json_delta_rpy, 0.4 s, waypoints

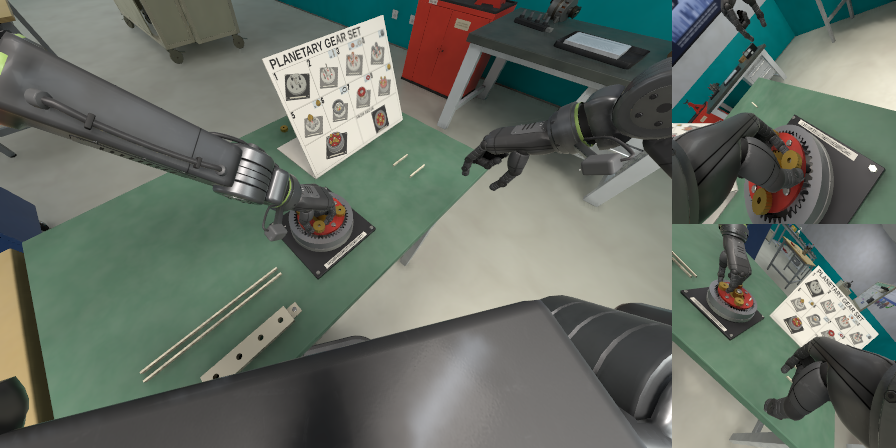R 352 -341 182, 1 0 -100, 82 58 1, 25, tips 12 13 105, 12 66 106, 5 36 62, -9 33 55, -18 33 50. L 381 -39 81, 0 0 -100, -26 97 0, 15, tips 16 -19 105, 13 -55 105, 6 -38 52, -9 -35 47, -18 -35 43. Base. Head -13 57. Camera 121 -17 481, 53 -12 -84, -22 -98 0

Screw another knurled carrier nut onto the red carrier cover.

{"right": {"position": {"x": -0.1, "y": 0.0, "z": 0.0}, "thumb": {"thumb_x": 0.1, "thumb_y": 0.0, "thumb_z": 0.0}, "index": {"index_x": 0.0, "index_y": 0.1, "index_z": 0.0}, "middle": {"middle_x": -0.3, "middle_y": 0.6, "middle_z": -0.3}, "ring": {"ring_x": -0.1, "ring_y": 0.0, "ring_z": 0.0}, "little": {"little_x": 0.2, "little_y": 0.0, "little_z": 0.1}}, "left": {"position": {"x": 0.0, "y": -0.3, "z": 0.1}, "rotation": {"roll": 0.0, "pitch": 0.0, "yaw": 0.1}, "grip": 0.23, "thumb": {"thumb_x": -1.1, "thumb_y": 1.3, "thumb_z": 0.0}, "index": {"index_x": -0.1, "index_y": -3.2, "index_z": 0.0}, "middle": {"middle_x": 0.0, "middle_y": 1.0, "middle_z": 2.0}, "ring": {"ring_x": -0.1, "ring_y": -0.4, "ring_z": 0.3}, "little": {"little_x": 0.0, "little_y": 0.0, "little_z": 1.0}}, "head": {"pan": 0.2, "tilt": -0.1}}
